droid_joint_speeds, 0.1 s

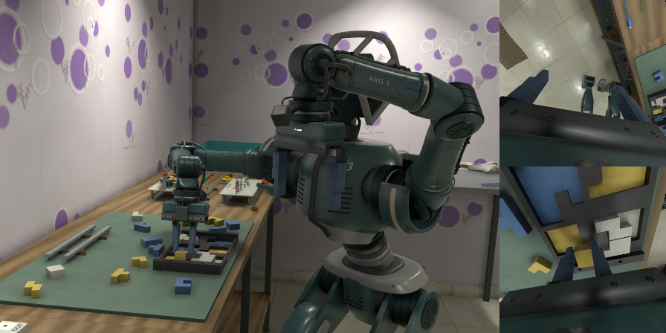R joints 87 67 -83 128 -91 86 21, 376 -233 50, 11 10 -99, -65 76 0, 28. L joints 142 33 -131 66 131 -101 21, 501 293 306, 0 0 -100, 0 -100 0, 110. Torso joints 262. Base. Camera 1152 890 499, -65 -74 -17, -75 66 3

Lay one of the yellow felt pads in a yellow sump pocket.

[-0.04, 0.05, -0.02, 0.02, -0.04, -0.04, -0.03, 0.78, 0.00, 0.00, 0.00, 0.00, 0.00, 0.00, 0.00, 0.00, 0.000, 0.000, 0.000, 0.00]
